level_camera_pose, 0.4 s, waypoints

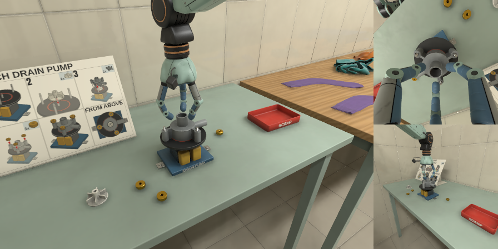R -27 263 516, 1 100 0, -80 1 60, 47, tips 0 -31 147, 28 16 147, -27 16 147. Camera 422, -2 51 86, 100 5 0
R493566379501600500420501560047t500500500i500500500m500500500

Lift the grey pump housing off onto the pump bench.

R493570379501600500420501560014t500512499i489494499m510494499
